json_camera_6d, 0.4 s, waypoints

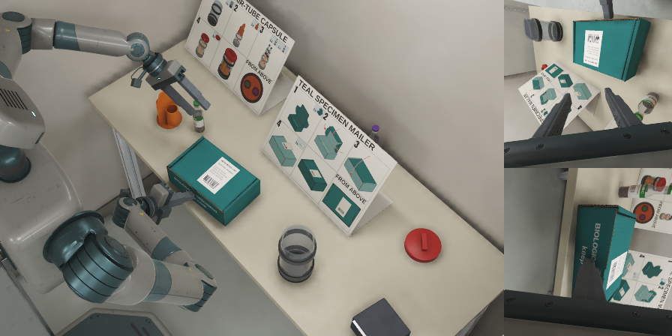R -195 86 2182, 60 -15 78, 41 -78 -47, 0. L -163 -182 2137, 65 64 41, -63 14 76, 70. Base. Camera 2697, -1 -55 -83
{"right": {"position": [-0.195, 0.086, 2.182], "rotation": [-0.686, -0.601, 0.410, 0.409, -0.784, -0.466], "gripper": 0.000}, "left": {"position": [-0.163, -0.182, 2.137], "rotation": [-0.432, 0.753, -0.495, -0.630, 0.141, 0.764], "gripper": 0.070}, "base": [0.000, 0.000, 0.000]}

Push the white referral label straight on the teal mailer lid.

{"right": {"position": [-0.175, 0.068, 2.194], "rotation": [-0.688, -0.600, 0.409, 0.410, -0.785, -0.464], "gripper": 0.000}, "left": {"position": [-0.145, -0.154, 2.145], "rotation": [-0.416, 0.759, -0.501, -0.634, 0.152, 0.758], "gripper": 0.000}, "base": [0.000, 0.000, 0.000]}
